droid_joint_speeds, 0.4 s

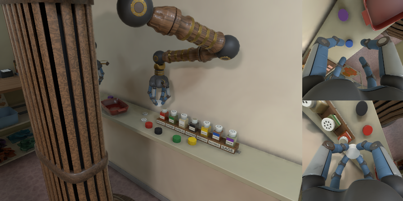R joints 35 72 -114 118 62 -78 -10, 490 -42 1015, 0 1 -100, -17 99 1, 40, tips 0 -29 179, 30 0 179, -1 31 179, -30 0 178. L joints -75 -55 81 115 54 -97 100, 441 560 1035, 1 0 -100, 0 -100 0, 75, tips 0 47 179, 47 0 179, 0 -47 179, -47 0 179. Torso joints 575. Base. Camera -485 -783 1531, 71 59 -39, 64 -77 1

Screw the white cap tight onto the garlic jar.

[0.27, 0.37, -0.29, 0.11, 0.11, 0.39, -1.64, 0.87, 0.000, 0.000, 0.000, 0.000, 0.000, 0.000, 0.000, 0.000, 0.000, 0.000, 0.000, 0.000, 0.00, 0.00, 0.00, -0.01, 0.00, 0.01, -0.01, 0.62, 0.000, 0.000, 0.000, 0.000, 0.000, 0.000, 0.000, 0.000, 0.000, 0.000, 0.000, 0.000, 0.003, 0.000, 0.000, 0.000]
